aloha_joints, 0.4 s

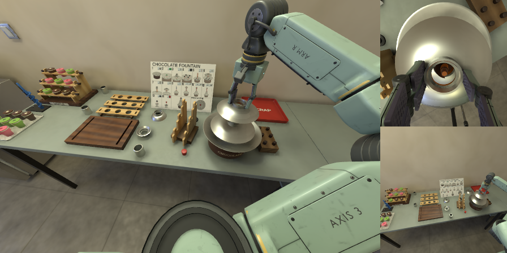R joints 71 114 -68 97 -66 106 -111, 673 -132 272, 6 -4 -100, -56 -83 0, 53. Torso joints 619. Base. Camera 237 10 551, 70 9 -71, 12 -99 0
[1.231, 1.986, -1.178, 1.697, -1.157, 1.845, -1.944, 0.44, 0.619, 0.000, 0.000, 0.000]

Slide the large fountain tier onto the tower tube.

[1.237, 1.970, -1.188, 1.721, -1.169, 1.830, -1.936, 0.36, 0.619, 0.000, 0.000, 0.000]
